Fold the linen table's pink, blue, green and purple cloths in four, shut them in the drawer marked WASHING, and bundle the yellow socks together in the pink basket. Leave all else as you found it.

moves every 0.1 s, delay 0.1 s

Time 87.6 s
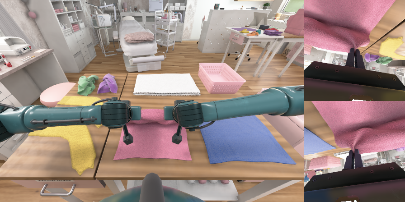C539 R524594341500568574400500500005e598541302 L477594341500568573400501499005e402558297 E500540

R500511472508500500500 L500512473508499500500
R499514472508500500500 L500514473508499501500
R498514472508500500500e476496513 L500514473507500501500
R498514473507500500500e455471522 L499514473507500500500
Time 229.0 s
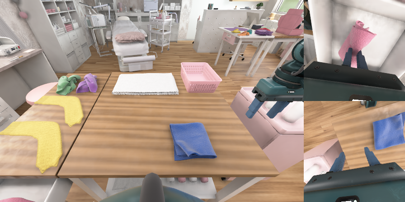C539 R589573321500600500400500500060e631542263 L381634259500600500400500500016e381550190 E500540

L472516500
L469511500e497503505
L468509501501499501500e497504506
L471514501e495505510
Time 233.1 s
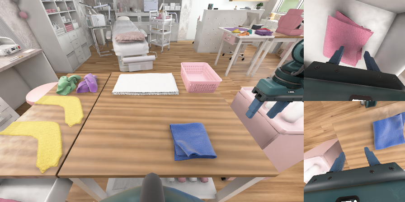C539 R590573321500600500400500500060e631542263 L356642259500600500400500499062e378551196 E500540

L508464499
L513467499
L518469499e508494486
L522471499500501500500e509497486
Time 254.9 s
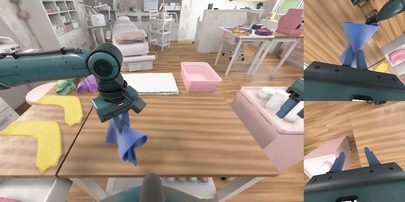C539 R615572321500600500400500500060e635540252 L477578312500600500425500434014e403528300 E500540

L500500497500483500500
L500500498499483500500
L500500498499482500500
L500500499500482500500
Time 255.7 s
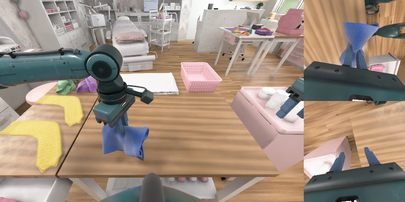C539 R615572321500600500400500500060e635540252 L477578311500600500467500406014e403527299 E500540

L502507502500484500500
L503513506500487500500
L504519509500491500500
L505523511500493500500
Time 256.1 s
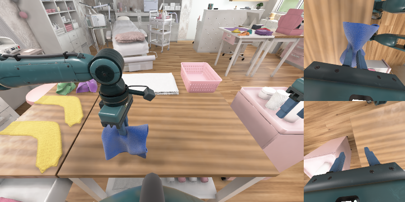C539 R615572321500600500400500500060e635540252 L478582312499600500487500401013e404529300 E500540

L505525513500494500500
L504524515500495500500e505509504
L504521518500495499500e507506504
L503518521500496500500e506507504
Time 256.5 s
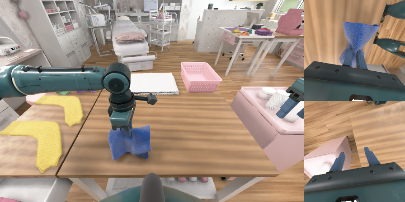C539 R615572321500600500400500500060e635540252 L480592318499600499494499400013e407533302 E500540

L502516523500496500500
L502516524500496500500
L503515524
L503514524501498500500
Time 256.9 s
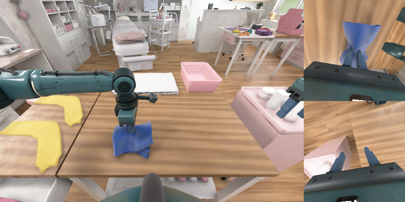C539 R615572321500600500400500500060e635540252 L481599328499600499499499400013e411537305 E500540

L503513525
L502513526
L503513525500499499500
L502513525
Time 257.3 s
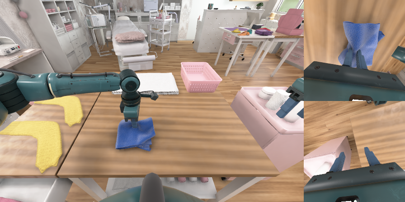C539 R615572321500600500400500500060e635540252 L482605339499600499500499400013e416540307 E500540

L502512525
L501513524
L501511520e511503503
L500508514
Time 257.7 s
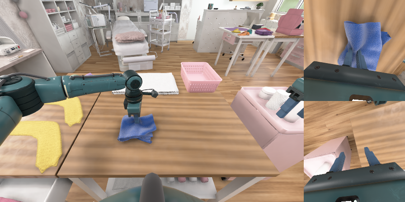C539 R615572321500600500400500500060e635539252 L482611349500600499500499400013e421543308 E500540

L500504507
hold
hold
hold
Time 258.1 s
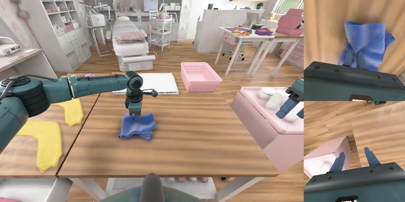C539 R615572321500600500400500500060e635540252 L482612352500600499500499400013e422544309 E500540

L499501500500500500527
hold
L500501500
hold
hold
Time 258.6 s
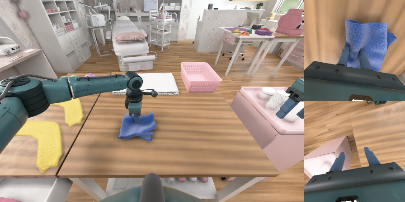C539 R615572321500600500400500500060e635540252 L482613351500600499500499400039e422544309 E500540

hold
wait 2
L500494500500502500500
L500485500501505500500
L500475500501509500500
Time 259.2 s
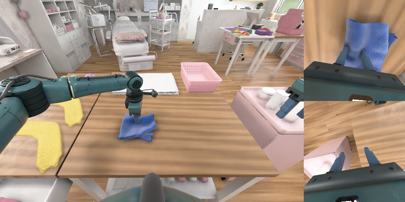C539 R615572321500600500400500500060e635540252 L482611351500600500498500400040e422543309 E500540

L500469500500512500500
L500472500500515500500
L499480500501516499500
L499488499500516500500
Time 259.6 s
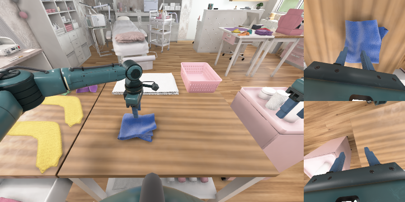C539 R615572321500600500400500500060e635540252 L482599351500600500479500402040e420538308 E500540

L498490498500516500500e498492499
L498491497500517500500
L497491497500516500500
L497492496500516500500
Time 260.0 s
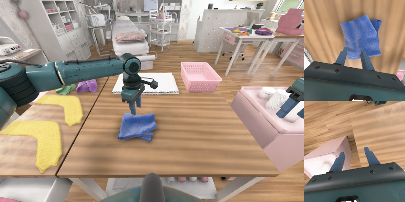C539 R615572321500600500400500500060e635540252 L481594350500600500456500410040e419535308 E500540

L497493495501516500500
L496493494501516500500
L495493494500516500500
L495494493500517500500
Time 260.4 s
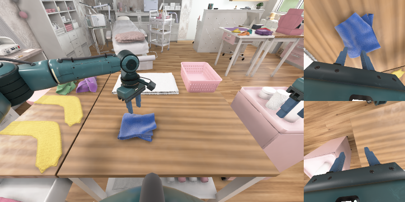C539 R615572321500600500400500500060e635540252 L480591348500600501436501423040e416534307 E500540

L494495492500516500500
L493496491500516500500
L493496491500516500500e491495496
L493496490500516500500
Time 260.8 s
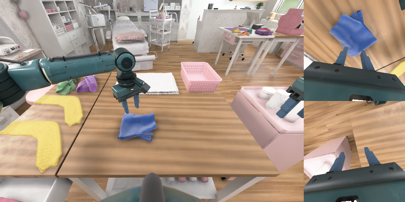C539 R615572321500600500400500500060e635539252 L477589345500600501419500441040e412533305 E500540

L493497489500516500500
L491498488500516500500
L491497488500516500500
L490497488500516500500
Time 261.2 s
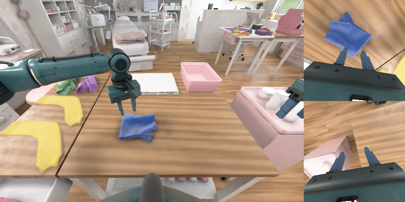C539 R615572321500600500400500500060e635540252 L474588340500600500408500462040e408533303 E500540

L490498487500517500500
L490499486500516500500
L489499485500516500500
L490500487500514500500
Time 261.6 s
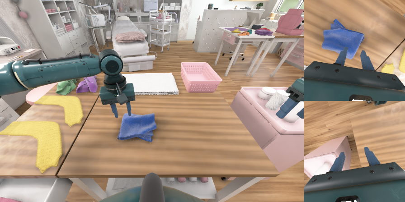C539 R615572321500600500400500500060e635540252 L470588334500600501401500485040e402533299 E500540

L493500490500511500500
L496500494500507500500
hold
hold
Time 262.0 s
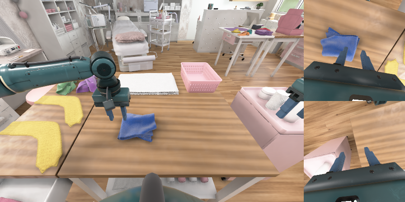C539 R615572321500600500400500500060e635540252 L467587330500600501400500500040e399533297 E500540

L500500500
hold
R495500501500501500490 L498500500e499496499
R485500503500503500500 L496500500
R474502505500505500500 L494500499
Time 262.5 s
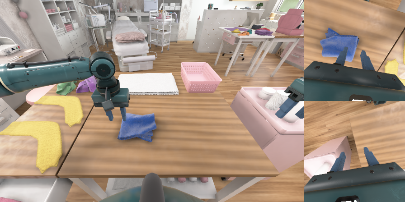C539 R612573322500600500400500502050e634540253 L466588330500600501400500499040e399533297 E500540

R464503508500508500500 L492501498
R458503509500510500500 L490500498
R456504509500510500500 L489500499
R457505508500510500500 L490500499
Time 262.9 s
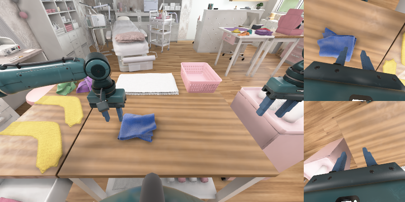C539 R595574325500600500401500515050e631542263 L462588329500600500400500499040e396533295 E500540

R457507508500510500500 L490500498
R458507508500510501500 L490500498
R457508508500510501500e485502528 L490500498
R457508507500511500500e486497525 L490500499
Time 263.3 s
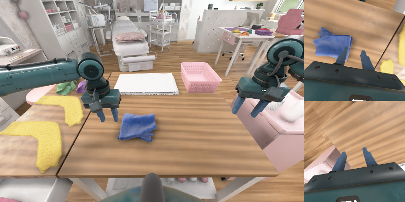C539 R577577328500600500404500530050e625544275 L458588329500600500400500499040e392533292 E500540

R458508507500511500500e482499527 L490499499
R457509507500510501500e479502528 L489499498
R457511507500510501500e480500526 L489501498
R458510508501510500500e478496526 L490500499
